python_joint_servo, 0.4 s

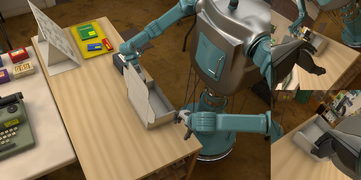R joints 41 27 -35 95 71 -84 -53, 464 -122 815, 0 1 -100, 0 100 1, 3, tips 15 37 124, 20 55 125, 3 55 125. L joints 99 66 -99 102 -58 59 100, 464 259 929, 17 -3 -98, 18 98 0, 70, tips 15 -4 125, 22 -89 125, 4 -89 125. Torso joints 276. Base. Camera 911 715 1899, -29 -58 -76, -89 45 -1
right.servo_j([0.715, 0.479, -0.605, 1.651, 1.234, -1.462, -0.925])
right.gripper.move(0.003)
right.move_thumb(0.015, 0.037, 0.124)
right.move_index(0.020, 0.055, 0.125)
right.move_middle(0.003, 0.055, 0.125)
left.servo_j([1.723, 1.152, -1.736, 1.779, -1.013, 1.037, 1.747])
left.gripper.move(0.070)
left.move_thumb(0.015, -0.004, 0.125)
left.move_index(0.022, -0.089, 0.125)
left.move_middle(0.004, -0.089, 0.125)
torso.move(0.276)
base.move(0.000, 0.000, 0.000)

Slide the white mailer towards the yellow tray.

right.servo_j([0.714, 0.479, -0.607, 1.651, 1.232, -1.460, -0.924])
right.gripper.move(0.000)
right.move_thumb(0.017, 0.060, 0.114)
right.move_index(0.020, 0.040, 0.118)
right.move_middle(0.004, 0.047, 0.121)
left.servo_j([1.723, 1.153, -1.736, 1.779, -1.013, 1.035, 1.746])
left.move_thumb(0.015, -0.005, 0.125)
left.move_index(0.021, -0.089, 0.125)
base.move(-0.002, 0.002, 0.000)
